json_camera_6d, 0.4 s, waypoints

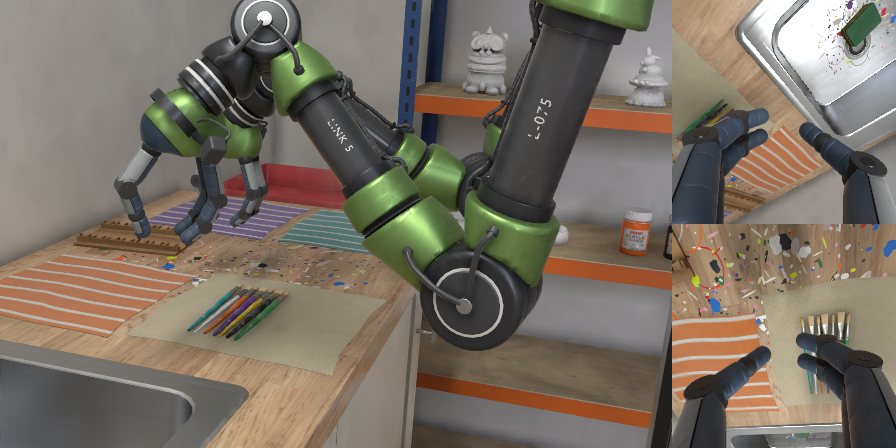R -164 -17 1166, -11 95 28, 93 20 -31, 25, tips 0 -22 145, 12 20 146, -12 20 146. L -187 2 854, -25 92 32, -85 -5 -52, 30, tips 0 24 145, 12 -23 147, -12 -23 147. Base. Camera 1330, 5 -96 -27
{"right": {"position": [-0.164, -0.017, 1.166], "rotation": [0.355, -0.225, 0.907, 0.929, 0.198, -0.314], "gripper": 0.025, "thumb": [0.000, -0.022, 0.145], "index": [0.012, 0.020, 0.146], "middle": [-0.012, 0.020, 0.146]}, "left": {"position": [-0.187, 0.002, 0.854], "rotation": [0.464, 0.399, -0.791, -0.851, -0.049, -0.523], "gripper": 0.030, "thumb": [0.000, 0.024, 0.145], "index": [0.012, -0.023, 0.147], "middle": [-0.012, -0.023, 0.147]}, "base": [0.000, 0.000, 0.000]}

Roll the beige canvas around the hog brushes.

{"right": {"position": [-0.166, -0.010, 1.168], "rotation": [0.336, -0.233, 0.913, 0.937, 0.180, -0.299], "gripper": 0.025, "thumb": [0.000, -0.022, 0.145], "index": [0.012, 0.020, 0.146], "middle": [-0.012, 0.020, 0.146]}, "left": {"position": [-0.191, 0.015, 0.905], "rotation": [0.259, 0.367, -0.893, -0.941, -0.112, -0.319], "gripper": 0.015, "thumb": [0.000, 0.020, 0.144], "index": [0.012, -0.019, 0.145], "middle": [-0.012, -0.019, 0.145]}, "base": [0.000, 0.000, 0.000]}
